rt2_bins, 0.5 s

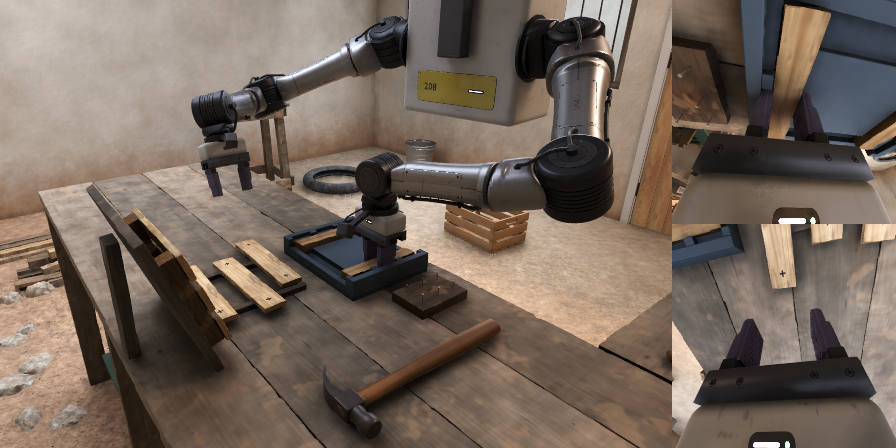R 534 -257 138, 4 33 -94, 99 -11 0, 60. L 413 78 45, -1 1 -100, -12 -99 -1, 29. Base. Camera 1063 655 493, -62 -67 -40, -73 68 -1

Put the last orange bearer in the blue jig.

0 128 128 128 128 128 128 92 128 128 128 129 128 128 136 128 128 128
